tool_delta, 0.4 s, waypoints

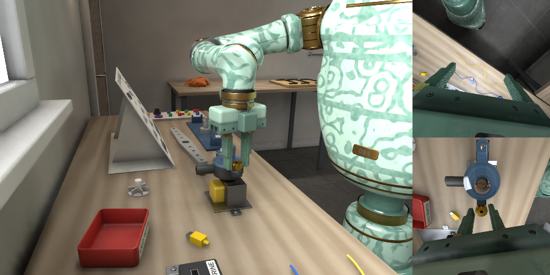R 65 246 613, 0 100 0, 88 0 47, 32. L 379 80 375, 1 100 1, 60 0 -80, 110. Base. Camera 366, 0 30 95, 100 0 0

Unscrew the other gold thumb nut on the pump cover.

R500500501500500612500 L500500500500500501500 B500500500
